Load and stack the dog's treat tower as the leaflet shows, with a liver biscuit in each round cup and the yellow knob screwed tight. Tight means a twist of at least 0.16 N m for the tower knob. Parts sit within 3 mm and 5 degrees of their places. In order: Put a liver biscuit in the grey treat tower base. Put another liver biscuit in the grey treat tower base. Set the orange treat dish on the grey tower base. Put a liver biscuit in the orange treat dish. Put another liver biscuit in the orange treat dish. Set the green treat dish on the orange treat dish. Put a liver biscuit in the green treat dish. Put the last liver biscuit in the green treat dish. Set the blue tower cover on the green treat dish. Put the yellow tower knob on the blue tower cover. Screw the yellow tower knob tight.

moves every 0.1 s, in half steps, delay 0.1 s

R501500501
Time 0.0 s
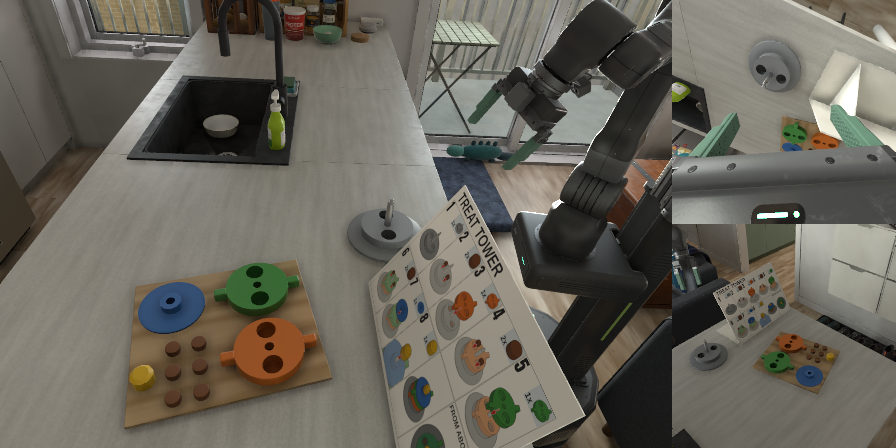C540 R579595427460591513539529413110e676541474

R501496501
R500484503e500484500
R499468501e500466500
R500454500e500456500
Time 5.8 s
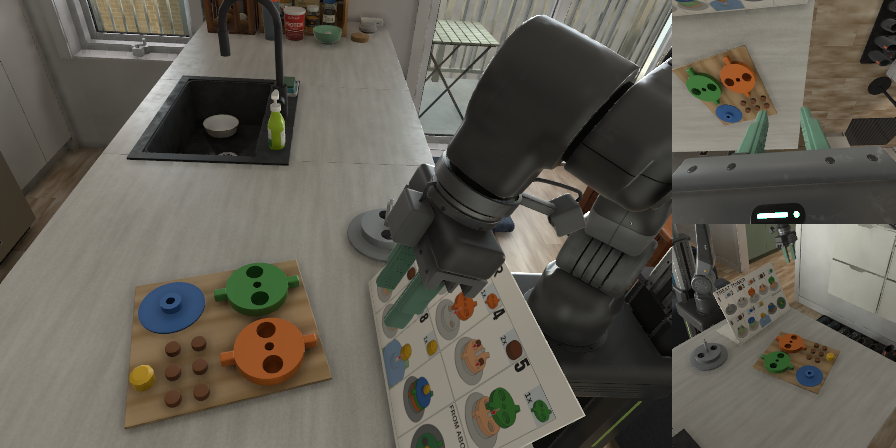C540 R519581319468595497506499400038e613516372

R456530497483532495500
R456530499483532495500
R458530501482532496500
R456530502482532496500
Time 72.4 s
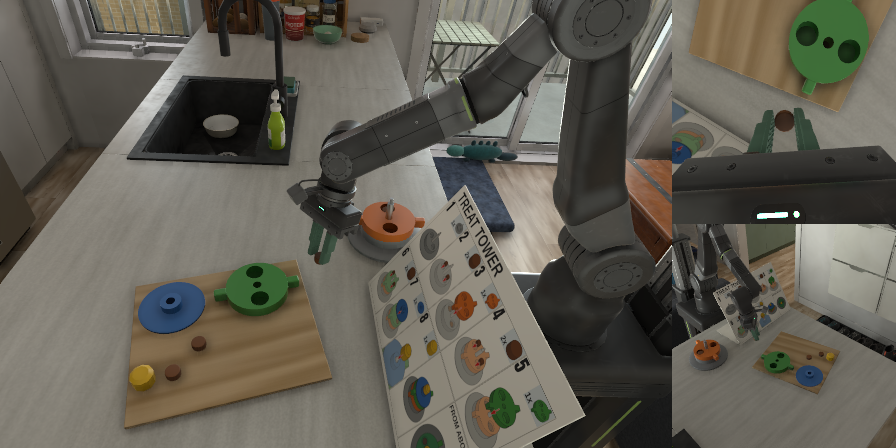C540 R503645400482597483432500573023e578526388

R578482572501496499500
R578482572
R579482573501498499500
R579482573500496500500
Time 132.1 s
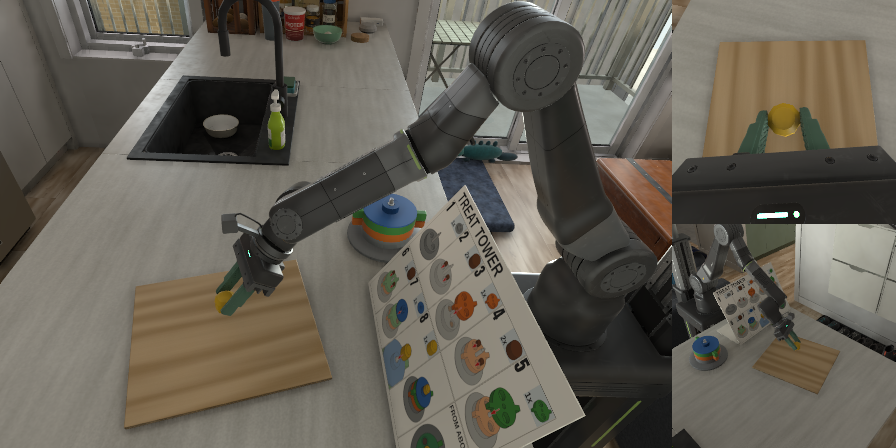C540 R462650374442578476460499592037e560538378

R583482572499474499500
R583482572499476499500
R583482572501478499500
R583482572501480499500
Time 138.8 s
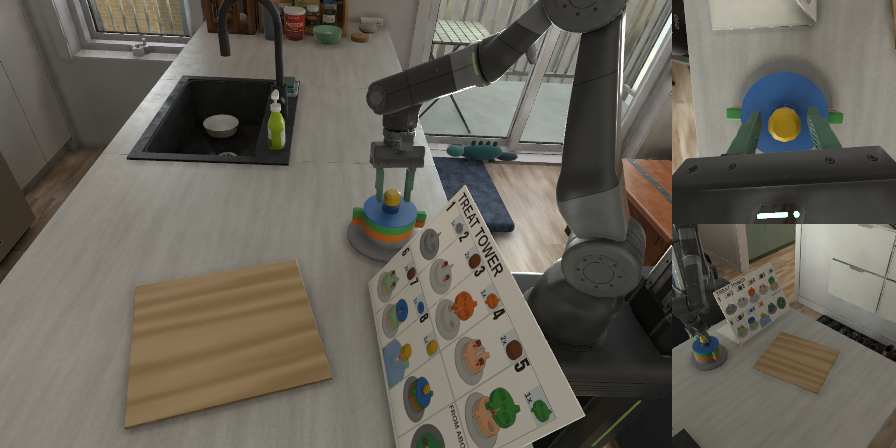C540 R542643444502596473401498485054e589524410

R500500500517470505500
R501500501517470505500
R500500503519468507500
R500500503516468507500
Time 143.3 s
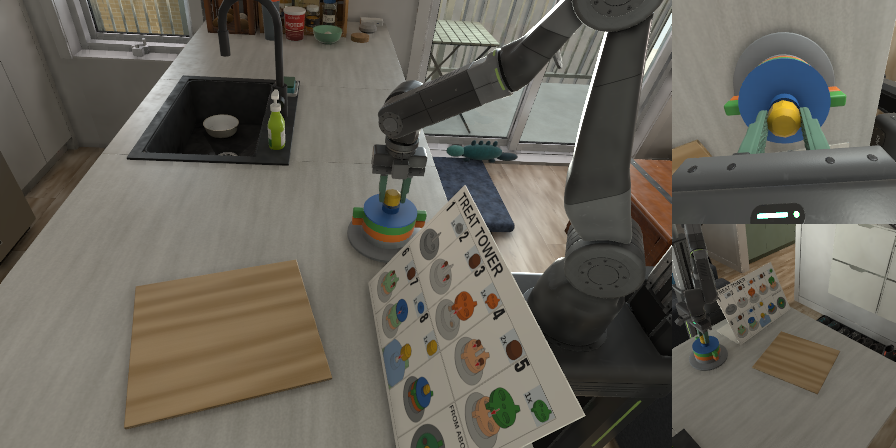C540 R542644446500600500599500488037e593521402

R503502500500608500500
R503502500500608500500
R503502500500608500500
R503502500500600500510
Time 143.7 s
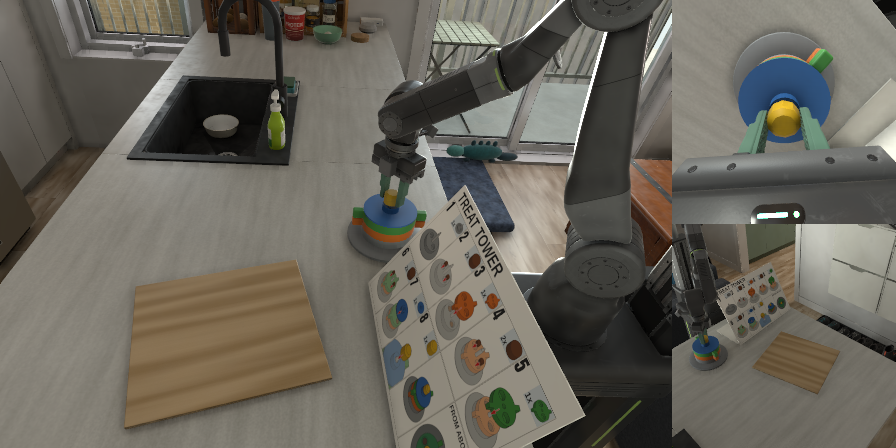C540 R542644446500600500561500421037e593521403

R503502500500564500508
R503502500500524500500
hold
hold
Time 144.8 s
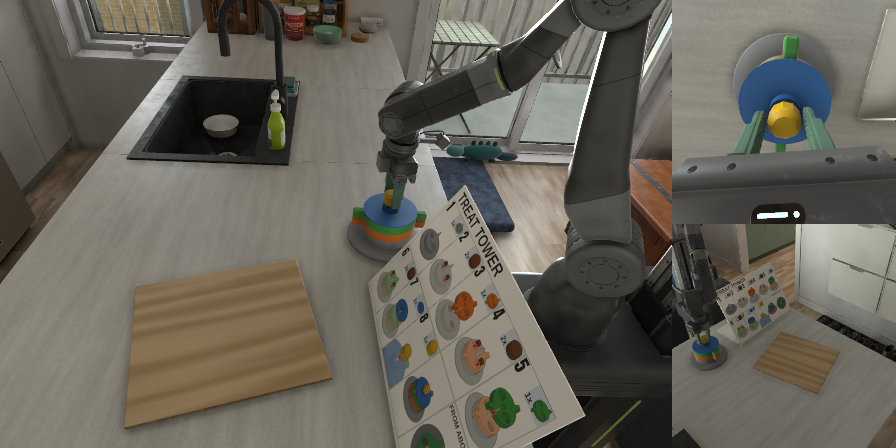C540 R542644446500600500517500402045e593521403

R501500499500390500500
R501500499500388500500
R501498499500388500500
R501498499500388500500
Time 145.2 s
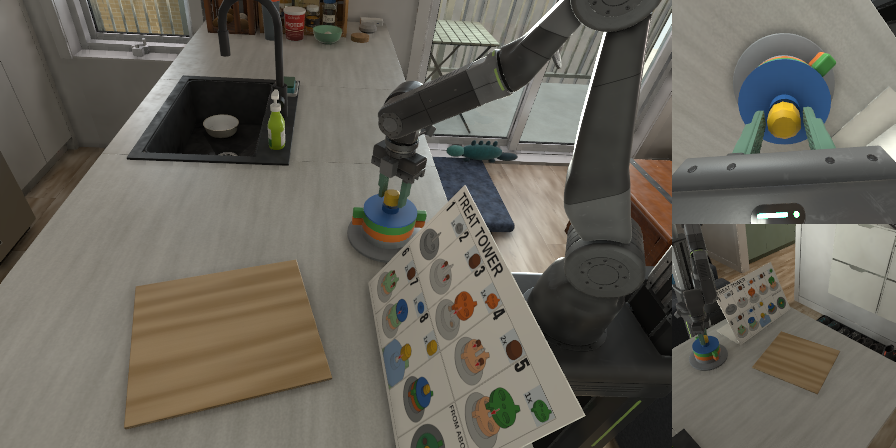C540 R542644446500600500580500440045e592521403

R501498499500388500500
R501500499500388500500
R501500499500388500500
R501500499500388500500
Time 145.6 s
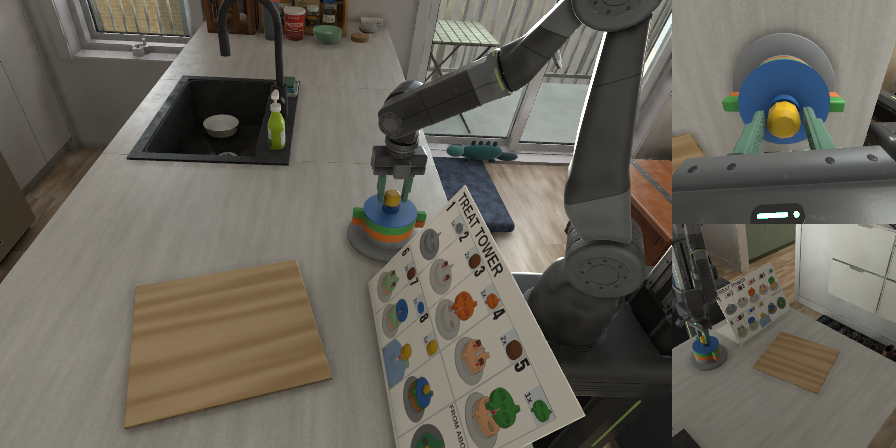C540 R542644446500600500598500519045e593521403

R501498499500388500500
R501498499500388500500
R501498499500388500500
R501498499500388500500
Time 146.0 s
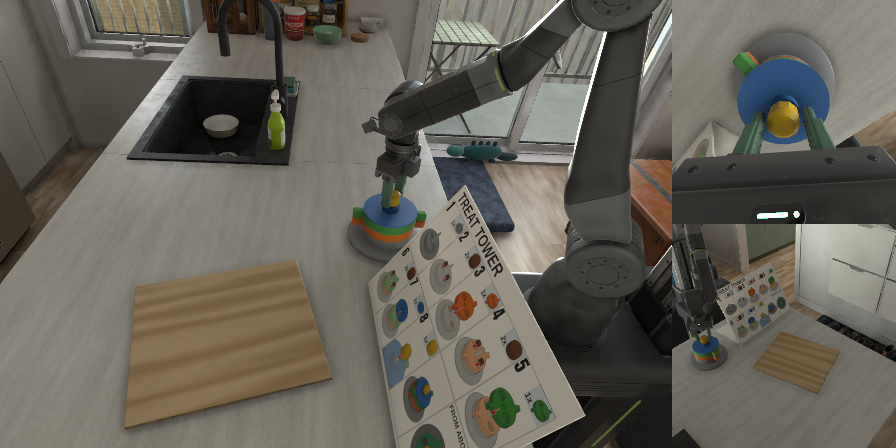C540 R542644446500600500551500586045e593521403

R501498499500388500500
R501500499500390500500
R501500499500390500500
R501498499500388500500
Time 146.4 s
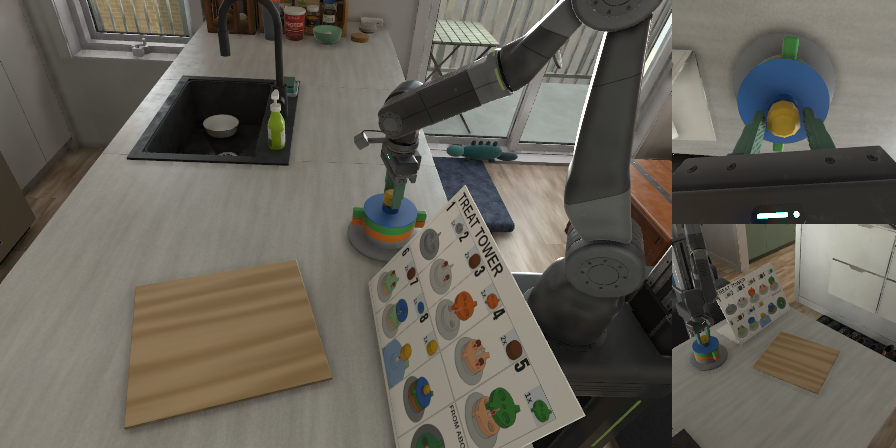C540 R542644446500600500471500596045e593521403

R501498499500388500500
R501498499500388500500
R501500499500388500500
R501498499501388501500
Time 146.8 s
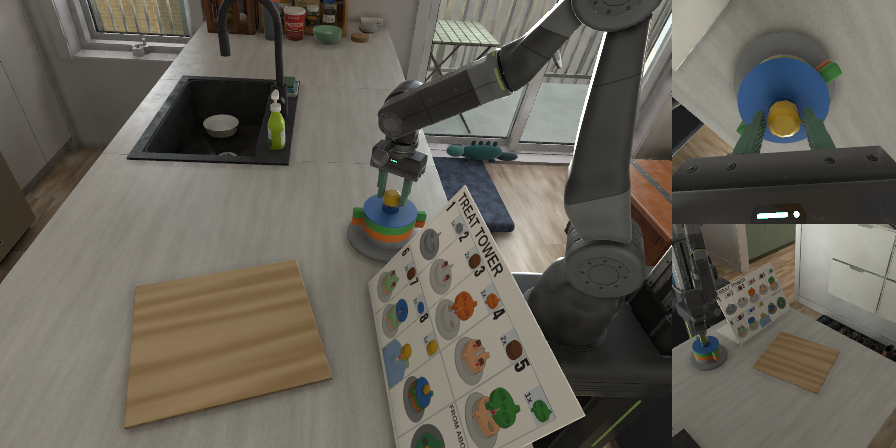C540 R542644446500600500409500542045e593521403

R501498499500388503500
R501498499500396500500
R503500500500434500500
R501500499500476500500
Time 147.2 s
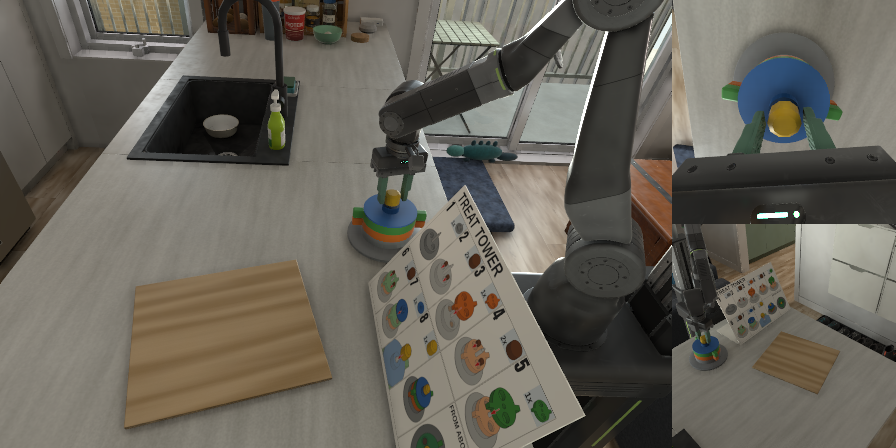C540 R542644446500600500407500463045e593521402

hold
R501498499500500500482
hold
hold
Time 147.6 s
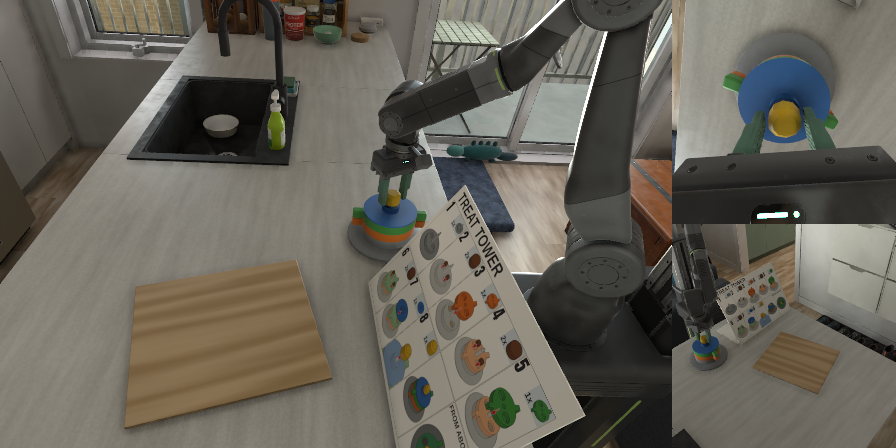C540 R542644446500600500412500453045e593521403

hold
hold
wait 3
R503500500500548500500
R503500500500594500500
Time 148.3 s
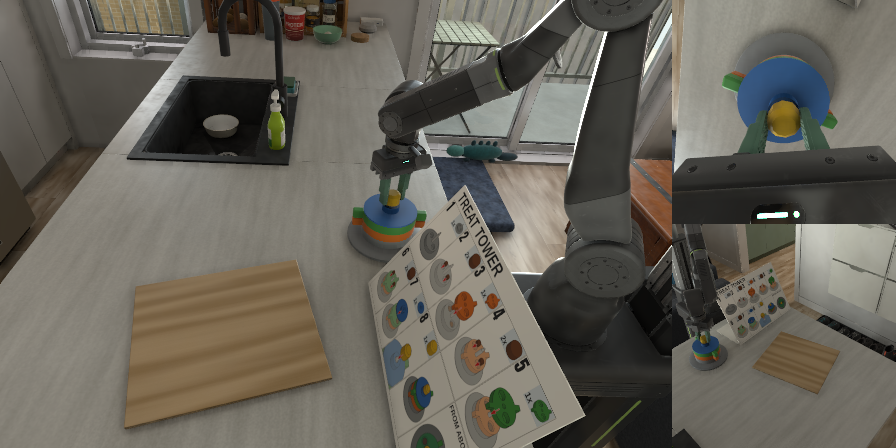C540 R542644446500600500412500453037e593521403

R503500500500610500500
R503500500500612500500
R503500500500612500500
R503500500500612500500
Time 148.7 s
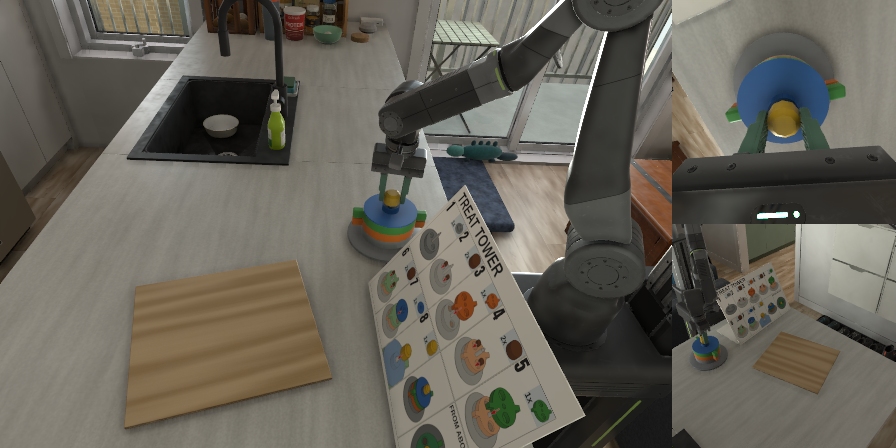C540 R542644446500600500404500526037e593521403

R503500500500614500500
R503500500500614500500
R503500500500612500500
R503500500500612500500
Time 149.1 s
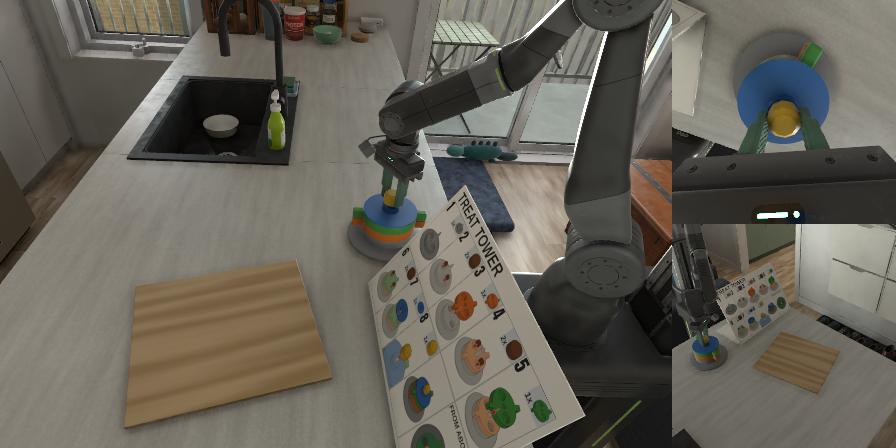C540 R542644446500600500456500590037e593521402

R503500500500612500500
R503500500500612500500
R503500500500612500500
R503500500500612500500
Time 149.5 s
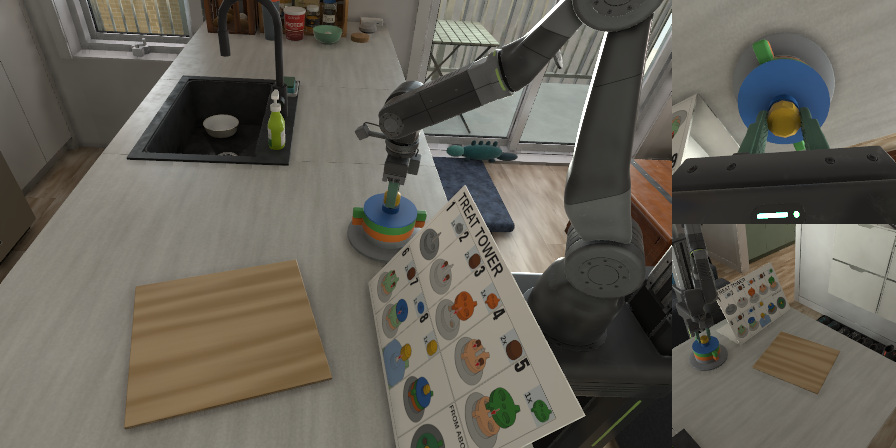C540 R542644446500600500536500593037e593521402

R503500500499612501500
R503500500499612501500
R503500500499612501500
R503500500499614501500
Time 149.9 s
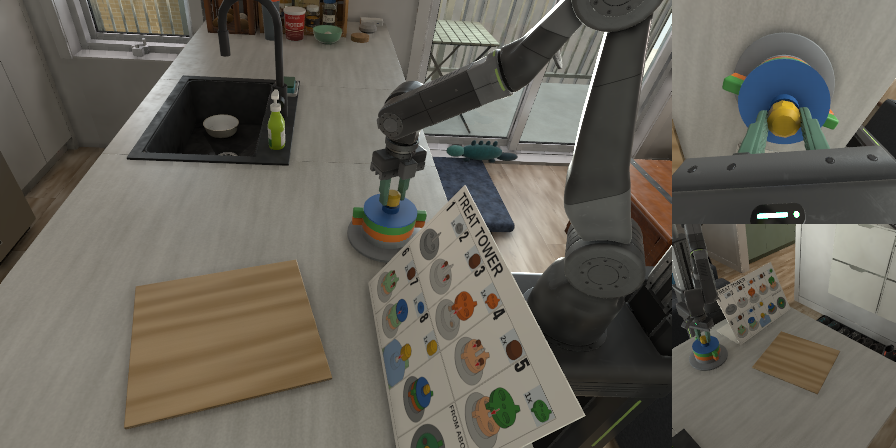C540 R542644446500600500593500536037e593521402

R503500500500614500500
R503500500500612500500
R503500500500612500500
R503500500500612500500
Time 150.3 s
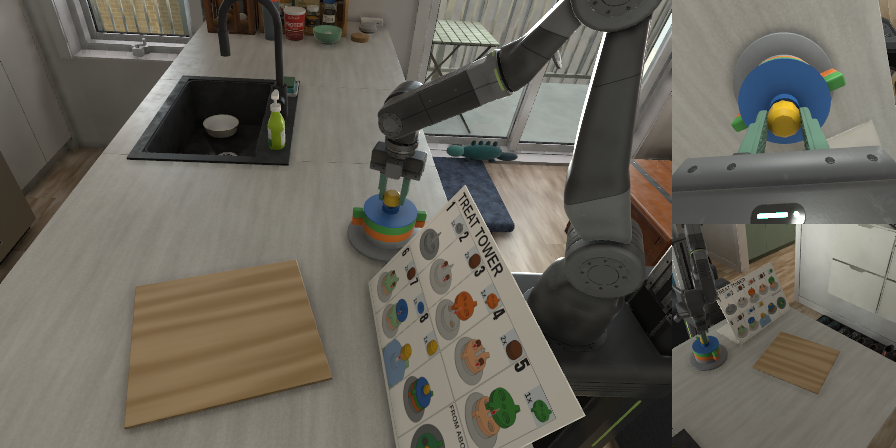C540 R542644446500600500589500454037e593521403

R503500500500612500500
R503500500500606500510
R503500500500566500508
R503500500500524500500
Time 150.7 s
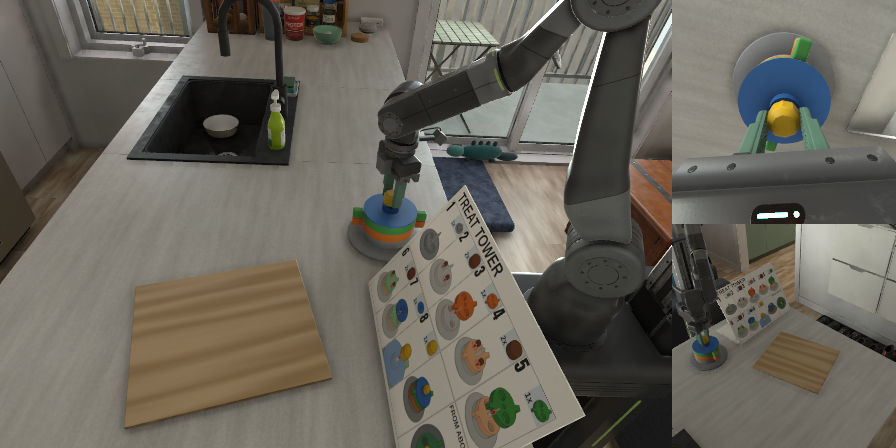C540 R542644446500600500527500404037e593521403

hold
hold
hold
R501498499
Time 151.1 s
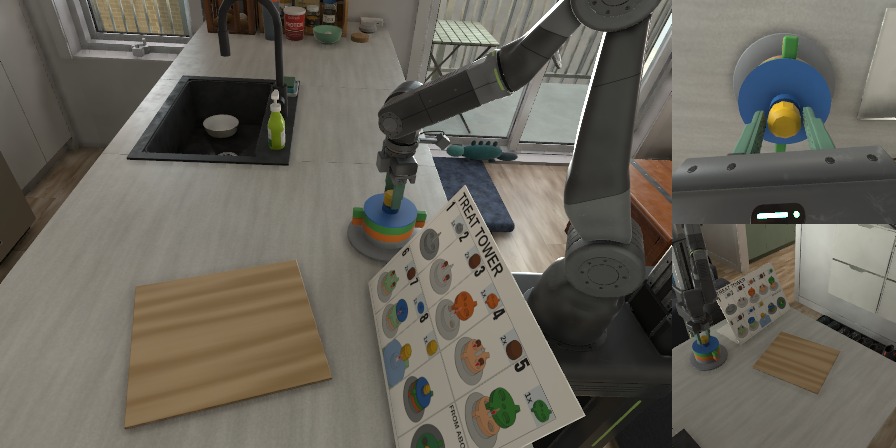C540 R542644446500600500517500401045e592521403

hold
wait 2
R501500499501454501500
R501500499501408501500
R501498499500390500500
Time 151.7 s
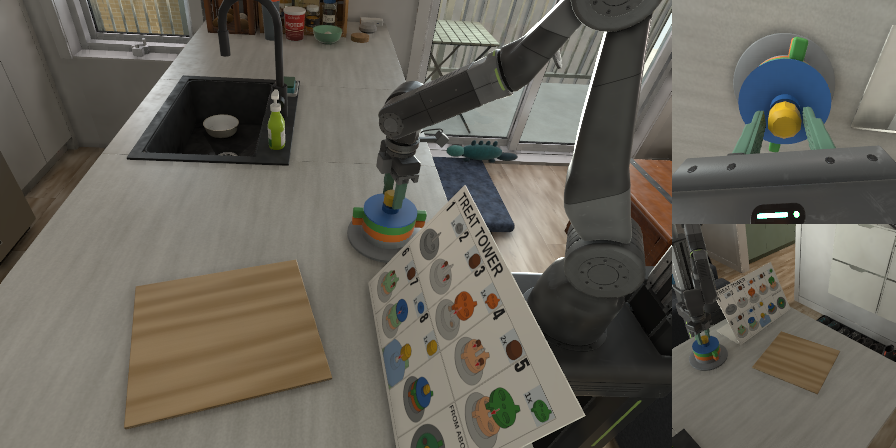C540 R542644446500600500539500408045e593521403

R501498499500388500500
R501498499500388500500
R501500499500388500500
R501500499500388500500
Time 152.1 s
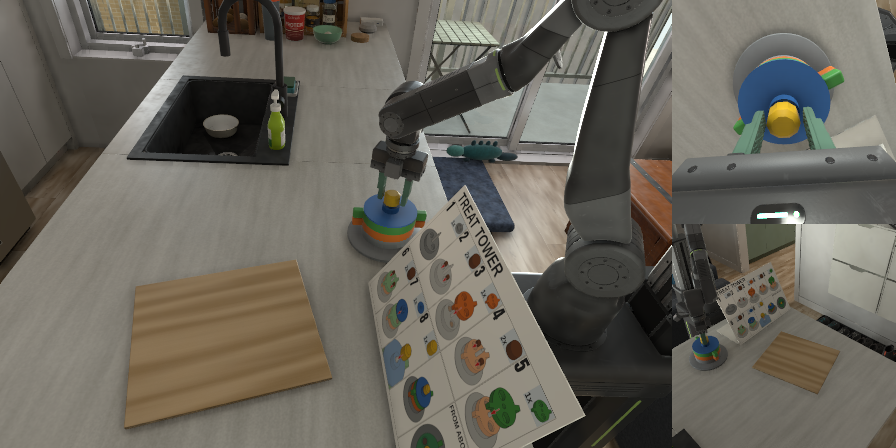C540 R542644446500600500594500467045e593521403

R501500499500388500500
R501498499500388500500
R501498499500388500500
R501498499500388500500
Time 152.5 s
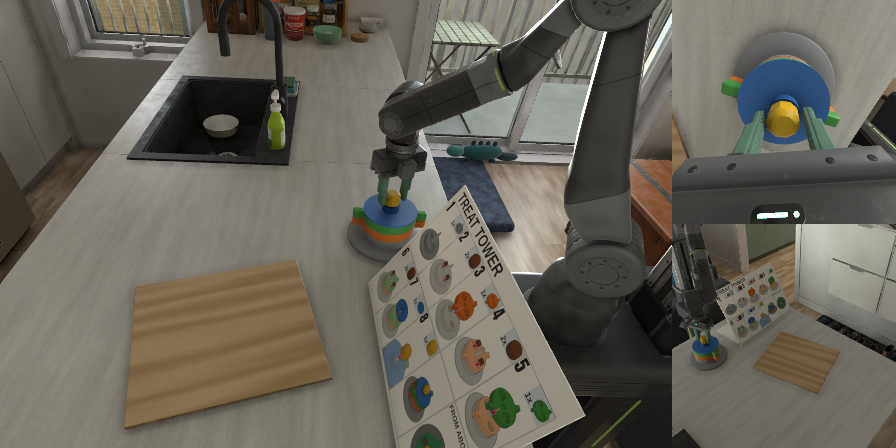C540 R542644446500600500588500548045e593521403

R501498499500388500500
R501500499500388500500
R501500499501388501500
R501500499501388501500
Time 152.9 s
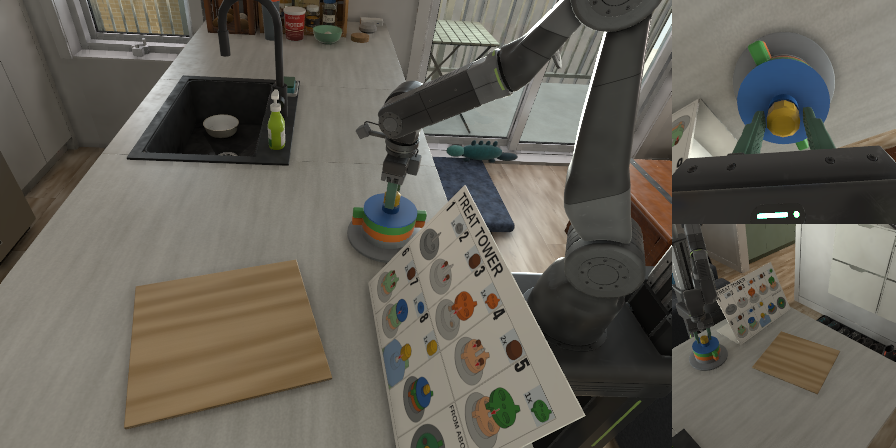C540 R542644446500600500523500597045e593521403

R501498499500388500500
R501498499500388500500
R501498499500388500500
R501500499500388500500
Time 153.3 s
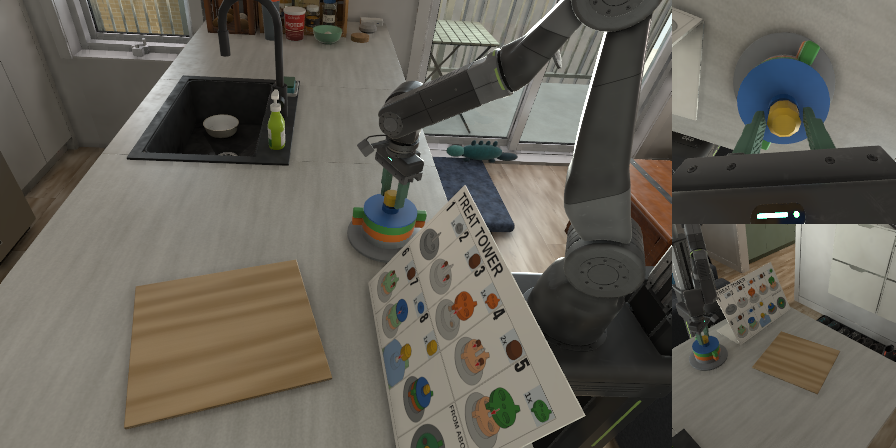C540 R542644446500600500443500582045e593521403

R501500499501388501500
R501498499501388501500
R501498499500388500500
R500498500500388500500
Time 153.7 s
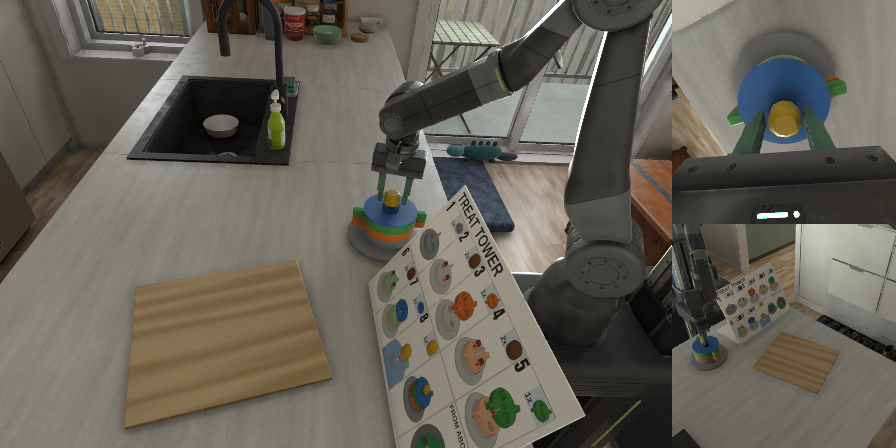C540 R542644446500600500401500512045e593521403

R501500499500396500500
R501500499501436501500
R501500499500478500500
R501498499500496500500
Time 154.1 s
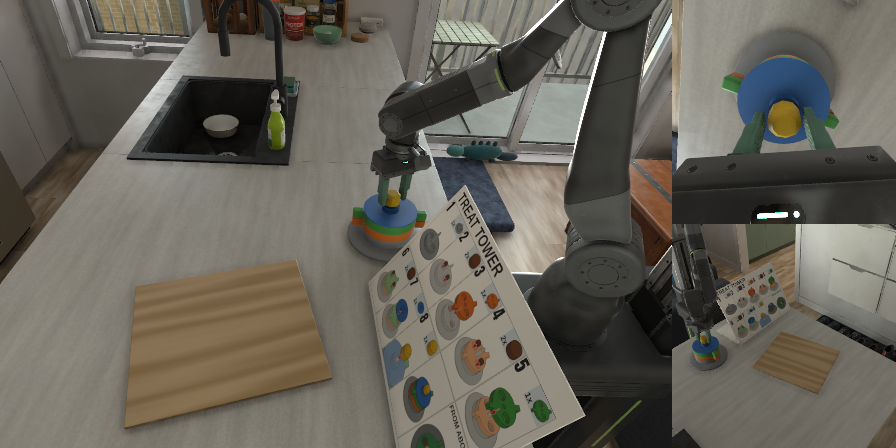C540 R542644446500600500411500454045e593521403

R501498499500500500482
hold
hold
hold
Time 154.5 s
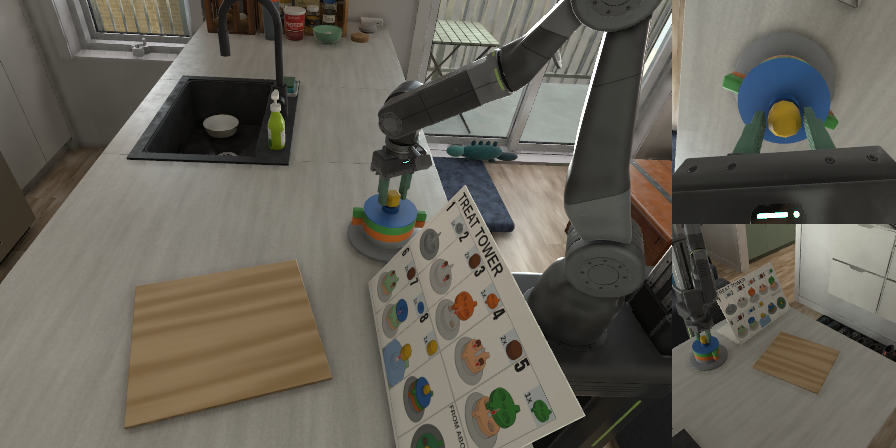C540 R542644446500600500411500453038e593521403

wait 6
R504500501
hold
hold
R504500501500546500500
R504500501500594500500
R504500501500612500500
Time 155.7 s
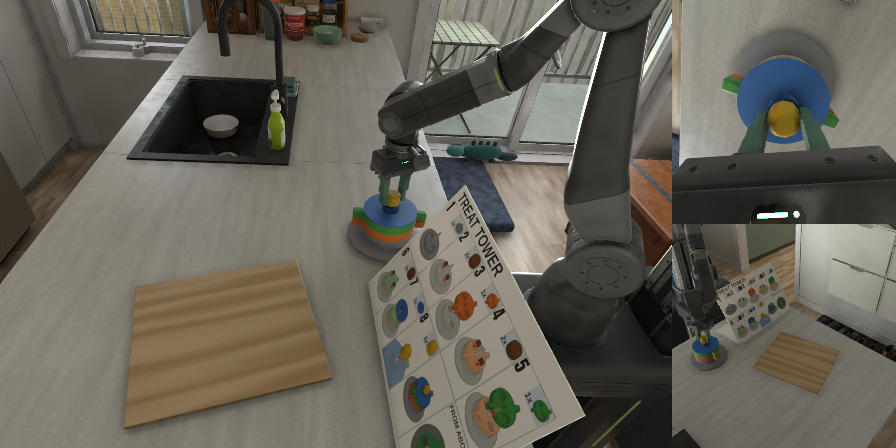C540 R542644446500600500406500465037e593521403

R504500501500612500500
R504500501500612500500
R504500501500614500500
R504500501500614500500
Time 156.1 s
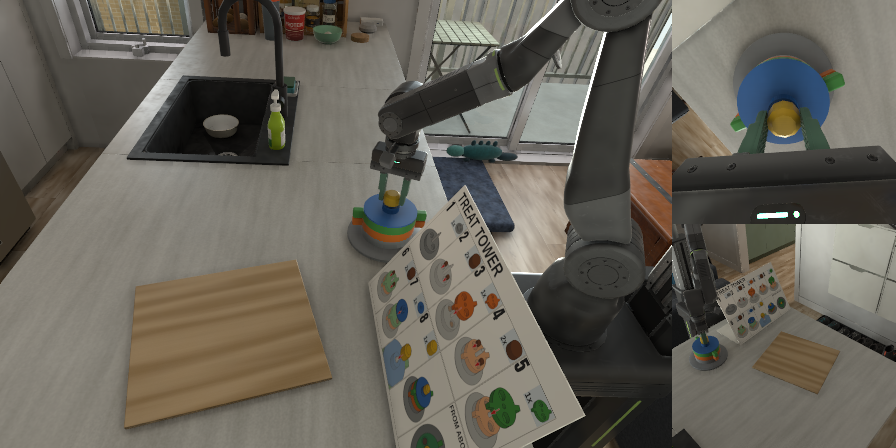C540 R542644446500600500411500545037e593521403

R504500501500614500500
R504500501500614500500
R504500501500612500500
R504500501500612500500
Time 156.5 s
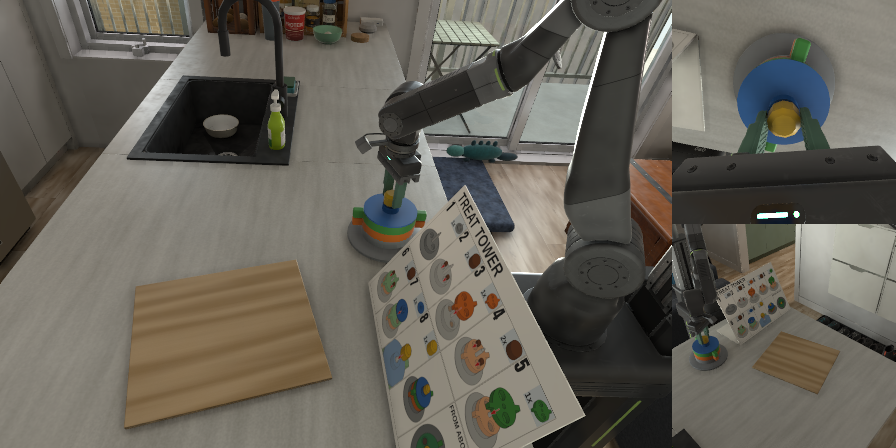C540 R542644446500600500475500597037e593521403

R504500501500614500500
R504500501500614500500
R504500501500614500500
R504500501500614500500
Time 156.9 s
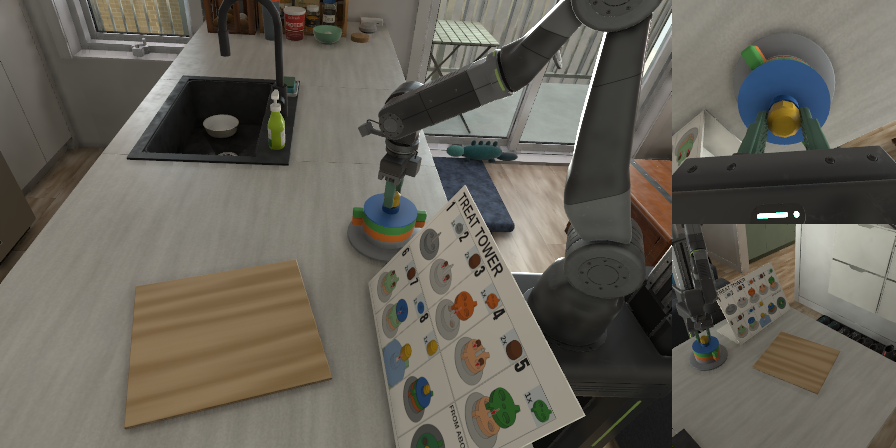C540 R542644446500600500555500584037e593521403

R504500501500614500500
R504500501500614500500
R504500501500612500500
R504500501500612500500
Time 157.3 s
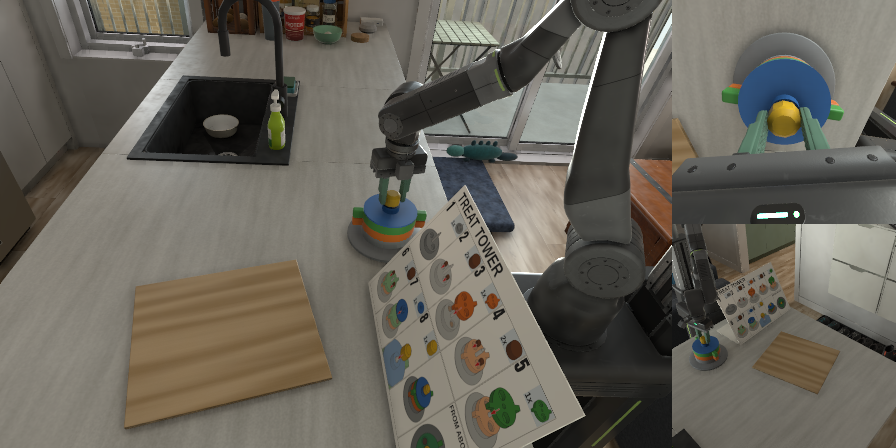C540 R542644446500600500599500515037e593521403

R504500501500614500500
R504500501500614500500
R504500501500614500500
R504500501500614500500
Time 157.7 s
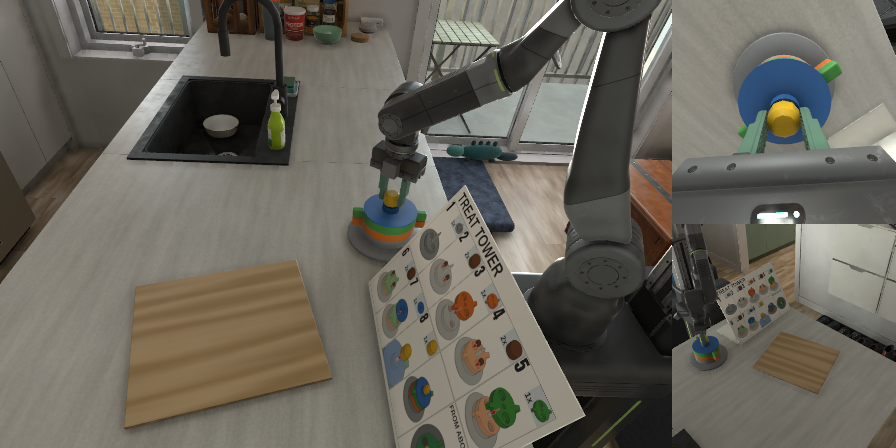C540 R542644446500600500578500437037e592521403

R504500501500606500510
R504500501500566500508
R504500501500524500500
hold
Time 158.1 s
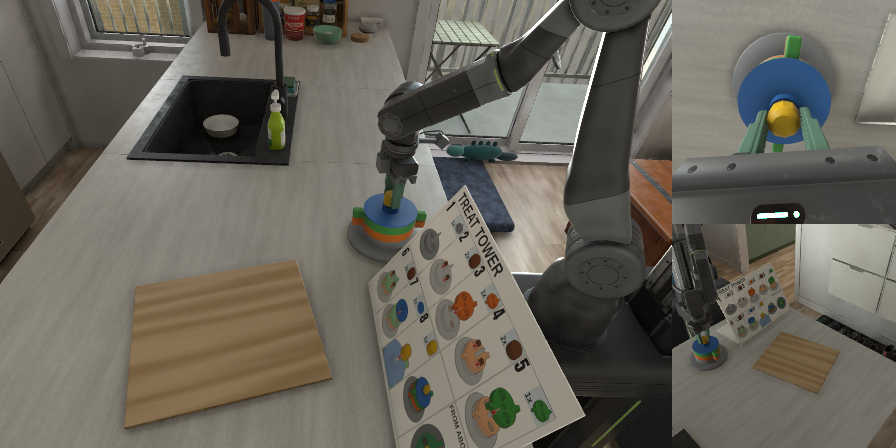C540 R542644446500600500519500402037e592521403

R504500501500502500500
hold
hold
hold
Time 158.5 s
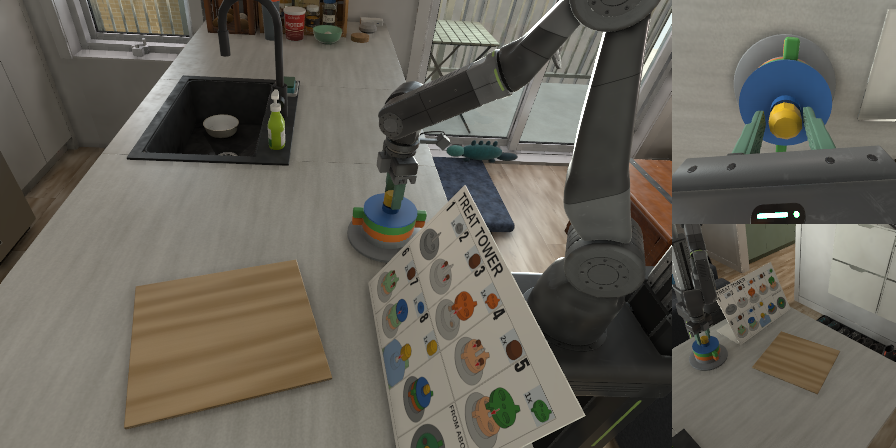C540 R542645446500600500517500401045e592521403

hold
hold
R500498497
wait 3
R501500499500454500500
R501500499500406500500
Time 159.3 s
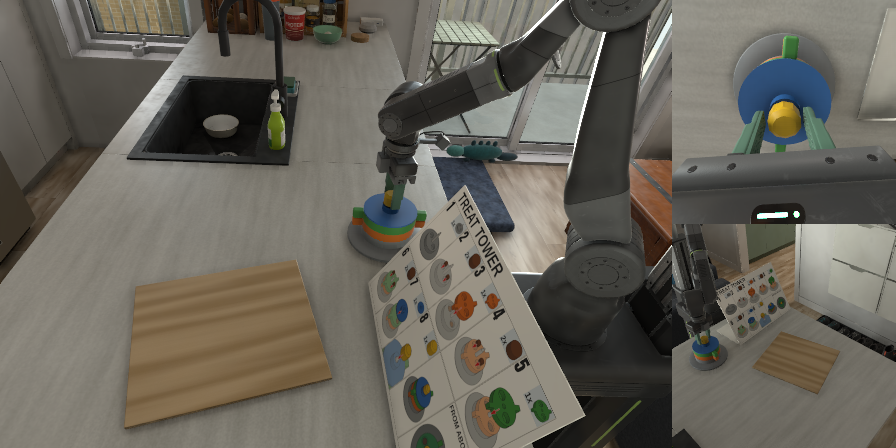C540 R542644446500600500517500401045e592521403

R501498499500388500500
R501498499499388501500
R501498499499388501500
R501500499500388500500
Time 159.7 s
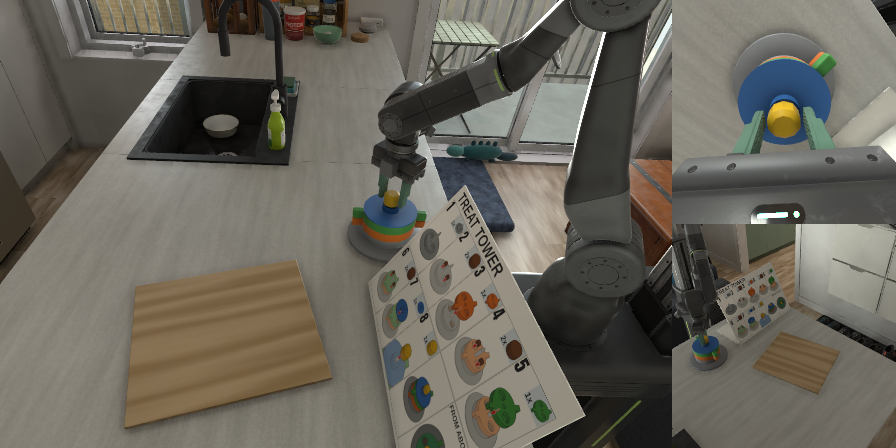C540 R542644446500600500580500440045e592521403

R501500499501388501500
R501500499501388501500
R501498499500390500500
R501498499500390500500
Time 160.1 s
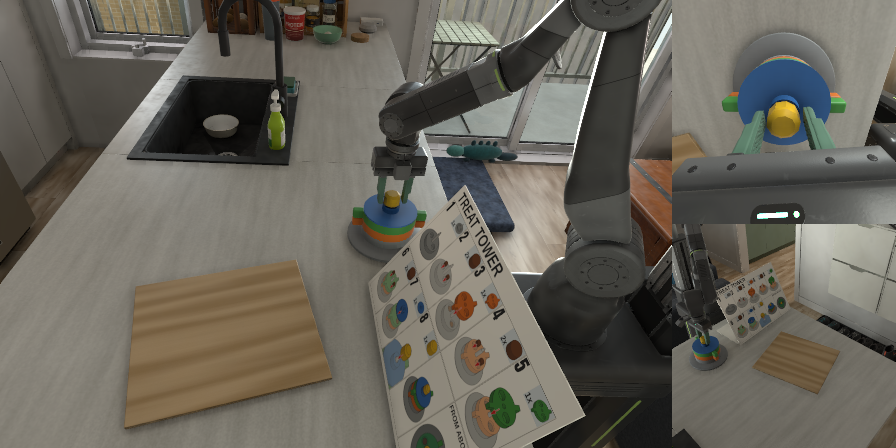C540 R542645446500600500598500519045e593521403

R501498499500388500500
R501498499500388500500
R501500499500388500500
R501500499500388500500
